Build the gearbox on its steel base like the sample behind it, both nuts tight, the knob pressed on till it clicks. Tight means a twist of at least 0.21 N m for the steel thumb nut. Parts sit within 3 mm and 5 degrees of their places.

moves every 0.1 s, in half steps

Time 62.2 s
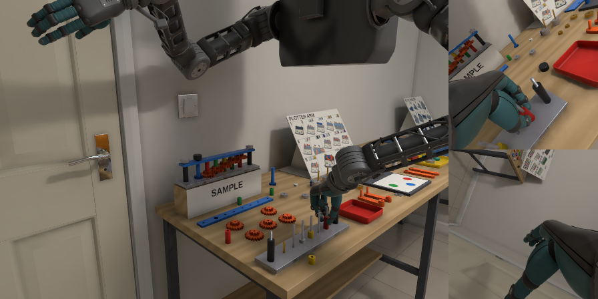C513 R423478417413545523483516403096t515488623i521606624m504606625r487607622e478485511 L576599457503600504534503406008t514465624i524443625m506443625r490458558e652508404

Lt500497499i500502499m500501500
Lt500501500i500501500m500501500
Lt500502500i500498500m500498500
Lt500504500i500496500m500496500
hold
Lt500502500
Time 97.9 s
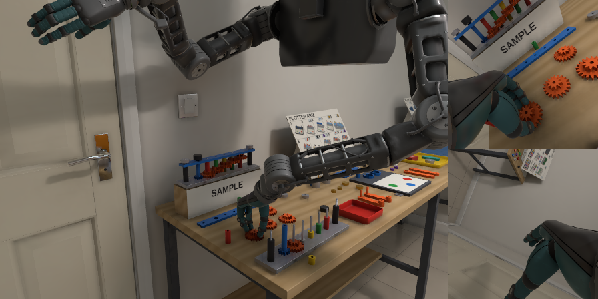C513 R423478417413545523483516403096t515488623i521606624m504606625r487607622e478485511 L523604452500600500558500419033t515477624i524430626m507429625r490460566e617525416

hold
Lt500494500i500506500m500506500
Lm500511500
L500502500i500506500
Lt500501500i500502499m500505500
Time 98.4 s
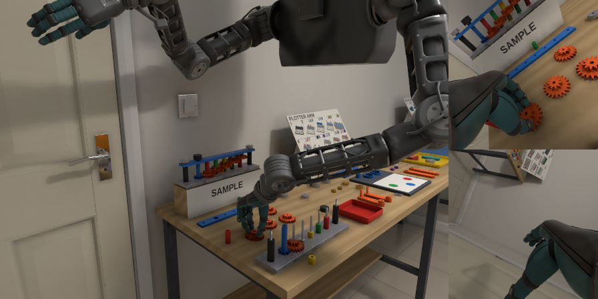C513 R423478417413545523483516403096t515488623i521606624m504606625r487607622e478485511 L523604452500600500558500419023t515473625i524434626m507437625r490460566e617525416

Lt500496499i499504499m500499500
Lt501491498i499505499m499500499r500500498
Lt501487497i499505499m499501499r500500497
Lt501489497i499506498m500503498
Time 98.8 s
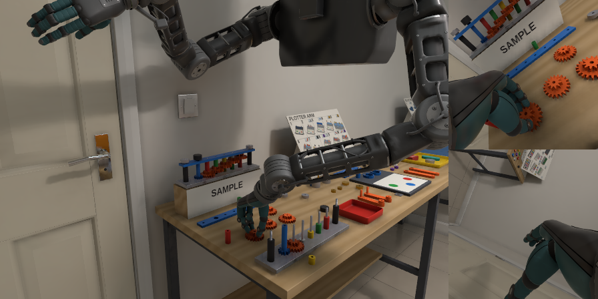C513 R423478417413545523483516403096t515488623i521606624m504606625r487607622e478485511 L523604452500600500558500419021t515472624i524435626m506437625r490460564e617525416

Lt501493498m500502499r500500497
Lt501494499i499506499r500500497
hold
Lt501493499r500500497
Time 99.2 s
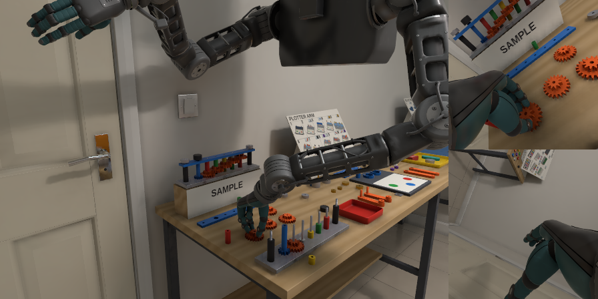C513 R423478417413545523483516403096t515488623i521606624m504606625r487607622e478485511 L523604452500600500558500419021t514472624i524435626m506437625r490460560e617525416

L500498500
L502490500
L502480500r500499499
L505466497500504500500
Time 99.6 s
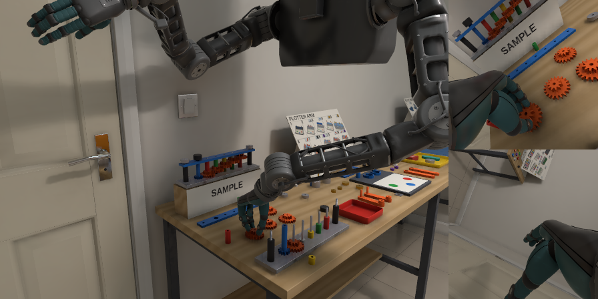C513 R423478417413545523483516403096t515488623i521606624m504606625r487607622e478485511 L523602452500600500558500419021t514472624i524435626m506437625r490459558e618525415

L513454493500508500500
L529446483500510500500r499499499
L548444477500514500500
L565448469500516498500
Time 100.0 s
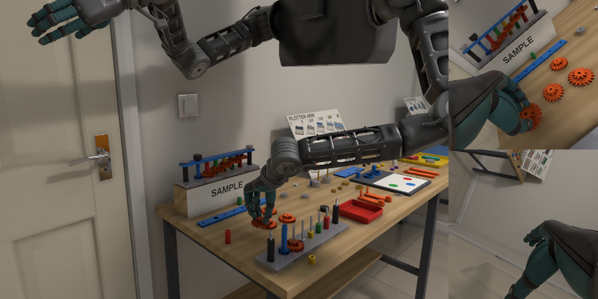C513 R423478417413545523483516403096t515488623i521606624m504606625r487607622e478485511 L529591449500600500552500415021t514472624i524435626m506437625r490458557e624521409

L574456465500516498500t502491498i499506498r500499500
L576462465500514500500t502490498i499507498m500503500r500499499
L574468465500514500500t502489497m500503499
L565478469502516500500
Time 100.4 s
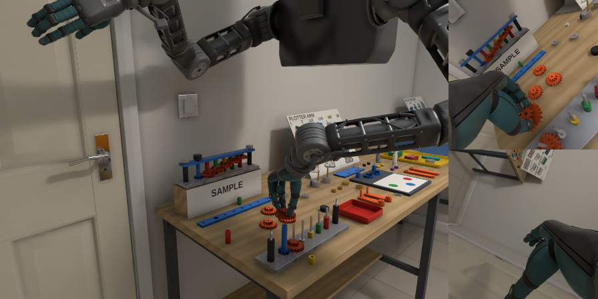C513 R423478417413545523483516403096t515488623i521606624m504606625r487607622e477485511 L545583442500600499543500410020t515472624i524435626m506438625r489457556e637512401

L554490476502516498500
L537504483500512498500
L520514489500508500500t501493499i499506499m500501500
L507512496
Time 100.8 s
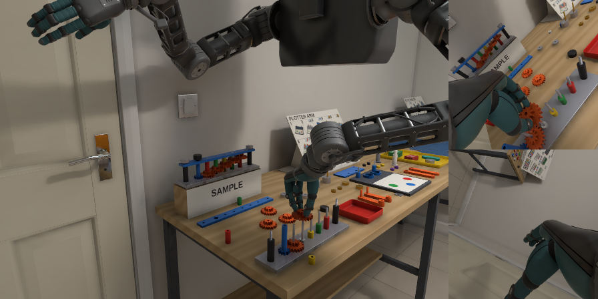C513 R423478417413545523483516403096t515488623i521606624m504606625r487607622e478485511 L553583439500600500534500406020t515472624i524435626m506438625r489457556e642508399

L504506499i499506498r500500501
Lt501493498
hold
hold
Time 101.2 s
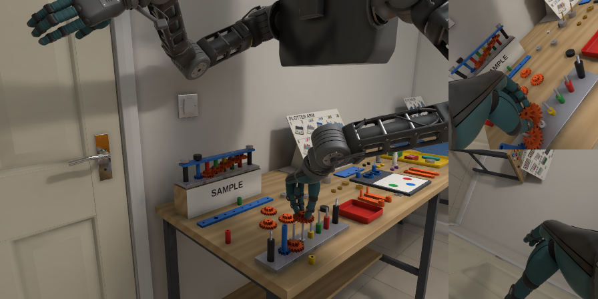C513 R423478417413545523483516403096t515488623i521606624m504606625r487607622e478485511 L554584438500600500534500406021t515472624i524435626m506437625r489457557e642508399

L498504500
L497506503
L498510502
L500510502500498500500
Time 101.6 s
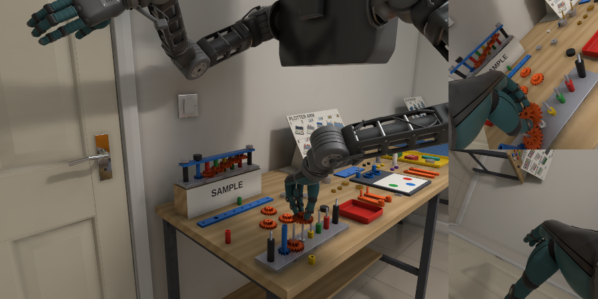C513 R423478417413545523483516403096t515488623i521606624m504606625r487607622e478485511 L553585439500600500534500406021t515472624i524435626m506437625r489457557e641509399

L500512502
L500510500
L500506500
L500502500
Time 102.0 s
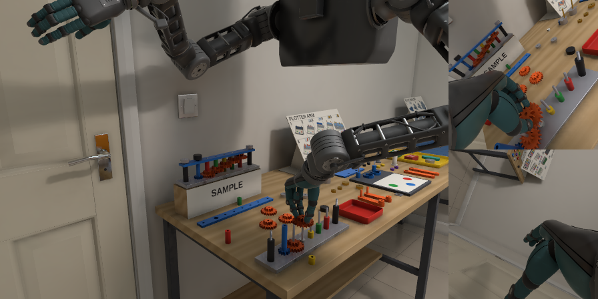C513 R423478417413545523483516403096t515488623i521606624m504606625r487607622e478485511 L553587439500600500535500406021t515472624i524435626m506437625r489457557e641509400

hold
hold
L500520500
L500542500
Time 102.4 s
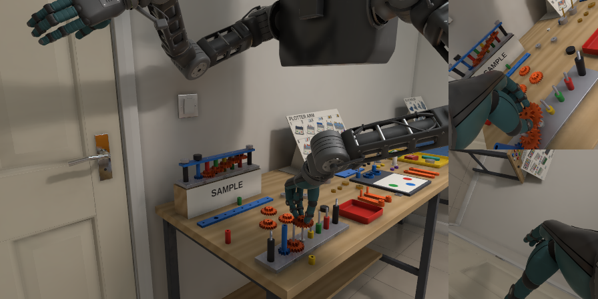C513 R423478417413545523483516403096t515488623i521606624m504606625r487607622e478485511 L553588439500600500535500406021t515472624i524435626m506437625r489457557e641510400

L500552502
L500548500
L500534500
L500518500
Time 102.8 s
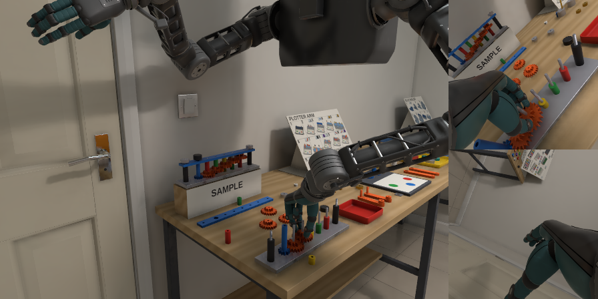C513 R423478417413545523483516403096t515488623i521606624m504606625r487607622e478485511 L553598439500600500535500406021t515472624i524435626m506438625r489457557e639513403

hold
L500502500
hold
hold
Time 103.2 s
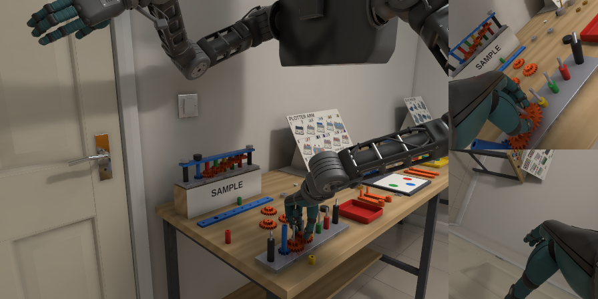C513 R423478417413545523483516403096t515488623i521606624m504606625r487607622e478485511 L553598439500600500535500406021t515473624i524435625m506438625r489457557e639514403

Lt500496499i500503499
L500500500t500499500i500501500m500500501
Lt500502500i500498500m500498500
Lt500504500i500496500m500495500
Lt500504500i500496500
Li500497500m500495500
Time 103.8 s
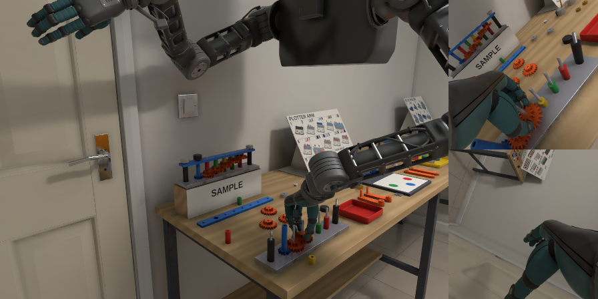C513 R423478417413545523483516403096t515488623i521606624m504606625r487607622e478485511 L553598439500600500535500406029t514476624i524431626m506433625r489457557e639514403

Lt500501500r500502504
Lt501500500r501502506
Lm500499500r501502507
L500498500r500501505
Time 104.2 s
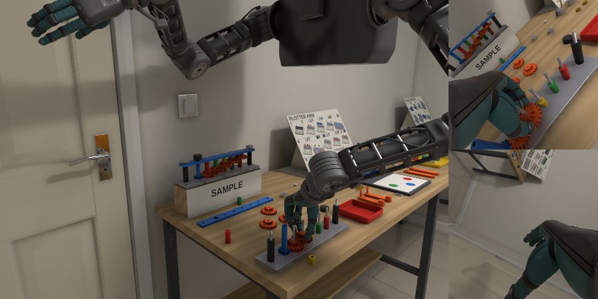C513 R423478417413545523483516403096t515488623i521606624m504606625r487607622e478485511 L553598439500600500535500406032t515477624i524430626m506430625r490459564e639514403

L500490500
L500478500
L500462500r500500501
L500448500
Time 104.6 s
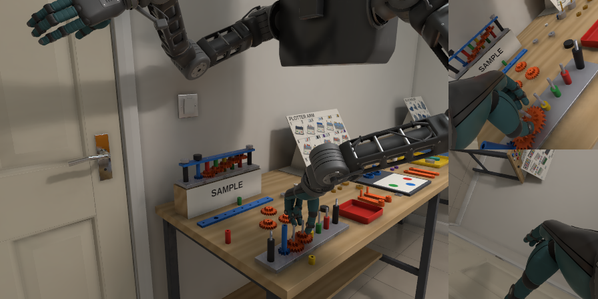C513 R423478417413545523483516403096t515488623i521606624m504606625r487607622e478485511 L553593439500600500535500406032t515477624i524430626m506430625r490460566e640512402

L498438509500504500500i500499500m500499500
L496434528500510500500
L496456554500514500500
L497496577500514500500
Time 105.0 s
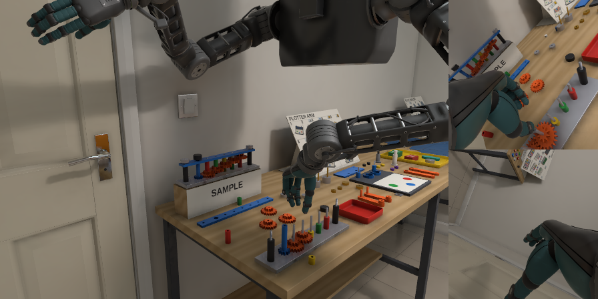C513 R423478417413545523483516403096t515488623i521606624m504606625r487607622e478485511 L553582446500600499528500404033t515477624i524429626m506429625r490460566e640510400

L497528589500514500500
L498540593502516500500
L497544589502516500500
L497544587500516500500
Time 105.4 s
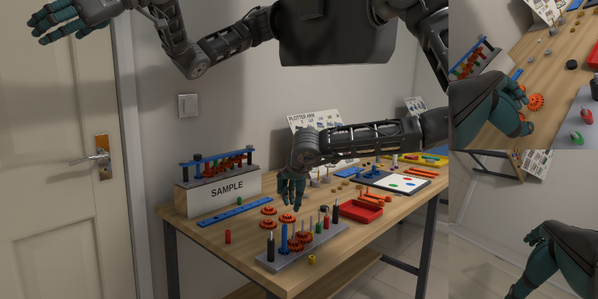C513 R423478417413545523483516403096t515488623i521606624m504606625r487607622e478485511 L552591465500600500517500402033t515477624i524429626m506429625r490460566e633518407

L497540579500514500500
L498536564500514500500
L499530543500512500500
L499526525500510500500
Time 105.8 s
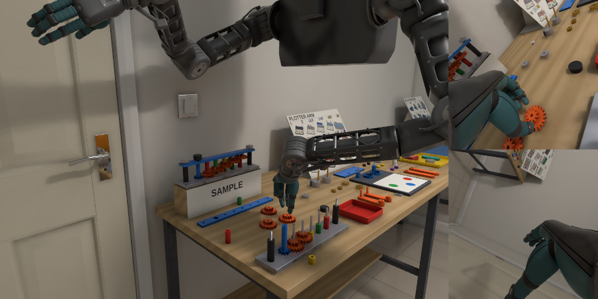C513 R423478417413545523483516403096t515488623i521606624m504606625r487607622e478485511 L552598477500600500508500400033t515477624i524429626m506429625r490460566e627524414

L500520510
hold
hold
hold
L500508500
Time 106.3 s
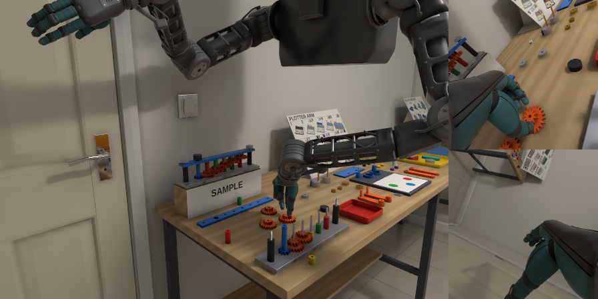C513 R423478417413545523483516403096t515488623i521606624m504606625r487607622e478485511 L552600478500600500507500400033t515477624i524429626m506429625r490460566e626525416

L500518500
L500520500
L500516500
L500510500
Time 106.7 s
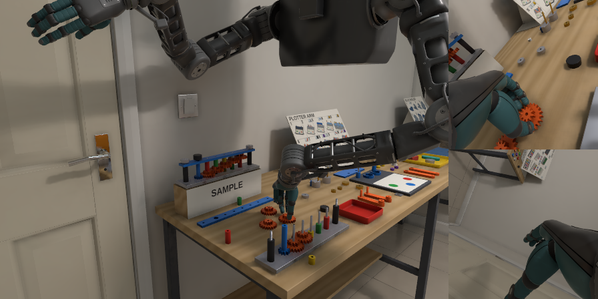C513 R423478417413545523483516403096t515488623i521606624m504606625r487607622e478485511 L552603477500600500507500400033t515477624i524429626m506429625r490460566e625525417

L500504500
hold
Lt500495500i500506500m500506500
Lm500510500
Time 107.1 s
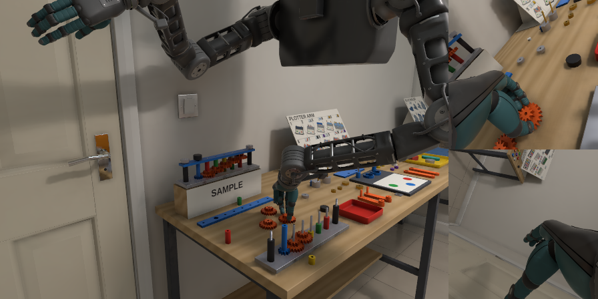C513 R423478417413545523483516403096t515488623i521606624m504606625r487607622e478485511 L552604477500600500507500400027t515475624i524432626m506432625r490460566e625525417

L500502500t500495500i500506500m500505500
Lt500499500i500506500m500505500
Lt500496499i499503499m500500499
Lt500492498i499504499m500503499r500500497
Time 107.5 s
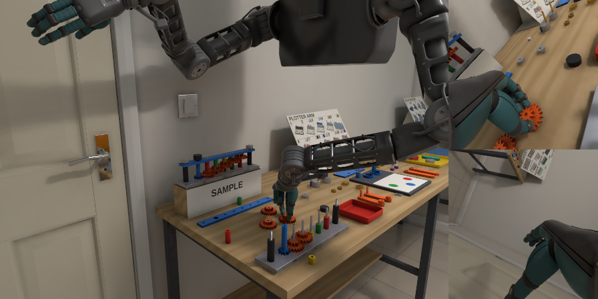C513 R423478417413545523483516403096t515488623i521606624m504606625r487607622e478485511 L552604478500600500507500400022t515473624i524436626m506437625r490460566e625525417

Li499502499m500501499
Lt501492498i499504499m500503499r500500497
L500500500r500500497
hold
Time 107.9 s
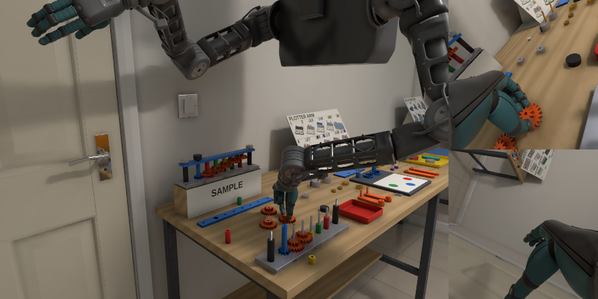C513 R423478417413545523483516403096t515488623i521606624m504606625r487607622e478485511 L552604477500600500507500400021t515472624i524435626m506437625r490460562e625525417

Li499505499r500500497
hold
L500498500r500499498
L500490500
L500480498
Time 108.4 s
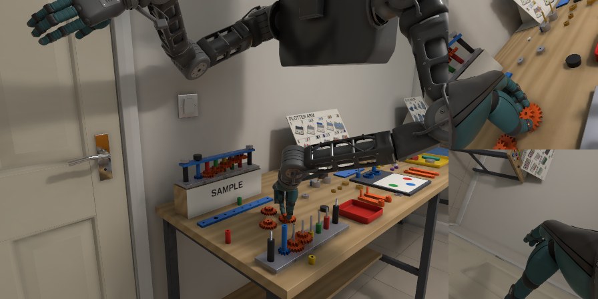C513 R423478417413545523483516403096t515488623i521606624m504606625r487607622e478485511 L552603478500600500507500400021t515472624i524435626m506437625r490459559e625525417

L500466492500496500500r500499499
L504454483500492500500
L511446465500490500500
L515442447500488500500
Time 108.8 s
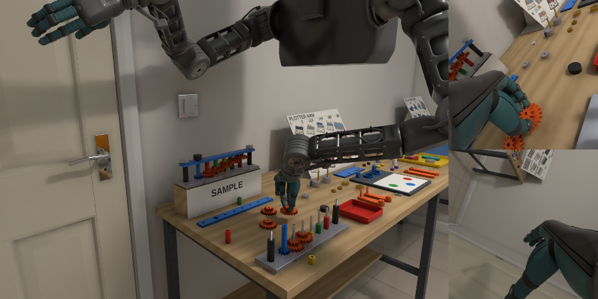C513 R423478417413545523483516403096t515488623i521606624m504606625r487607622e478485511 L553594474500600500511500401021t515472624i524435626m506437625r490458558e629522412

L519448430500484500500
L521456419500484500500
L522464417500484500500t501492498i499507498r500499499
L520468418500486500500t501493499i500506498
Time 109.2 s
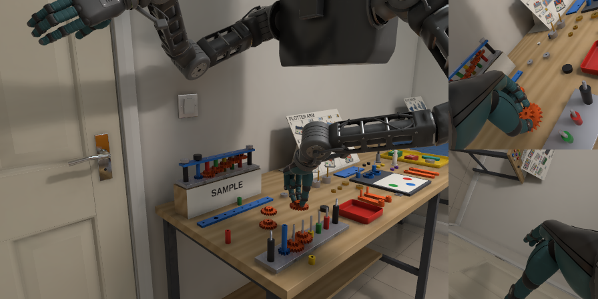C513 R423478417413545523483516403096t515488623i521606624m504606625r487607622e478485511 L557584458500600500522500403021t515472624i524435626m506437625r490458558e639513403

L521478428500486498500r500500499
L516490441500486500500
L512504462500488500500i499504499m500501500
L507514478500490500500
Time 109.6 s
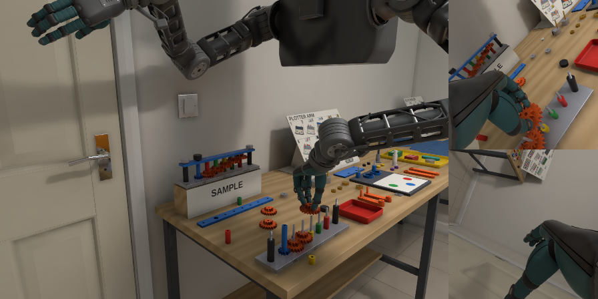C513 R423478417413545523483516403096t515488623i521606624m504606625r487607622e478485511 L561582446500600500532500405021t515472624i525436625m506437625r490458557e646506399

L502512491
L499506496
hold
L500500500
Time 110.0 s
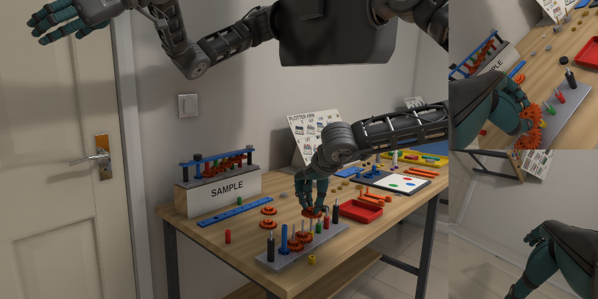C513 R423478417413545523483516403096t515488623i521606624m504606625r487607622e478485511 L561583445500600500534500406021t515472624i524435626m506437625r490458557e647506399

hold
hold
L500504502500502500500
L499508504
L499510504500504500500
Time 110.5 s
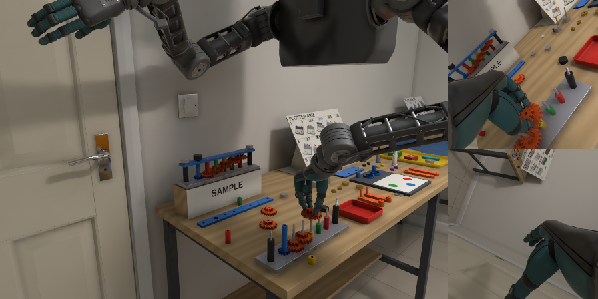C513 R423478417413545523483516403096t515488623i521606624m504606625r487607622e478485511 L561584445500600500533500406021t515472624i524435626m506437625r490458557e647506399

L498510502
L500512500
L500512502t502493498m500502499
hold
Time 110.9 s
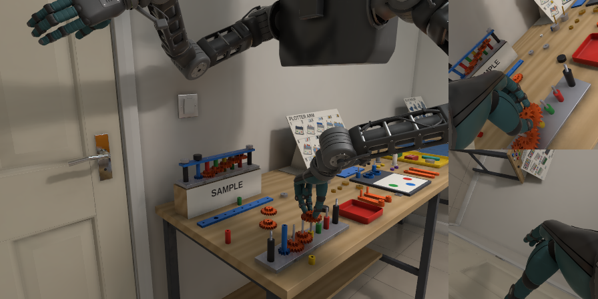C513 R423478417413545523483516403096t515488623i521606624m504606625r487607622e478485511 L561587445500600500532500405021t515472624i524435626m506438625r490458557e646507400

L500502500
hold
hold
L500516500
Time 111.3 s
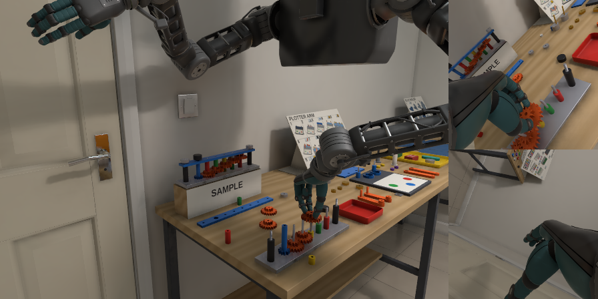C513 R423478417413545523483516403096t515488623i521606624m504606625r487607622e478485511 L561587445500600500532500405021t516472624i524435626m506438625r490458557e646508400

L500532500
L500540502
L500538502
L500528502
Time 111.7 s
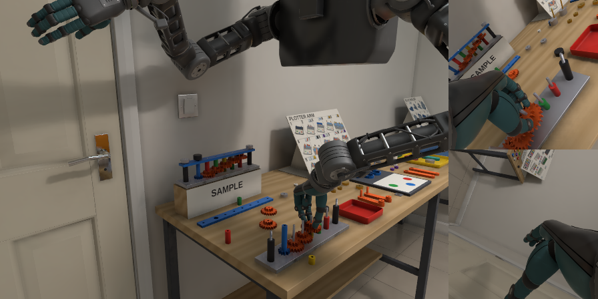C513 R423478417413545523483516403096t515488623i521606624m504606625r487607622e478485511 L561595445500600500532500405021t516472624i524435626m506438625r490458557e644510402

L500516502
hold
hold
L500502500
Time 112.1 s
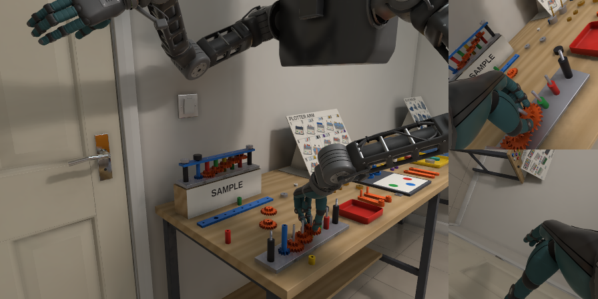C513 R423478417413545523483516403096t515488623i521606624m504606625r487607622e478485511 L561596445500600500532500405021t516472624i524435626m506438625r490458557e644511403

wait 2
Lt501494499m500501500
Lt500498500i500501500m500501500
L500500500t500501500i500499500m500499500
Lt500503500i500497500m500496500
Lt500504500i500495500m500495500
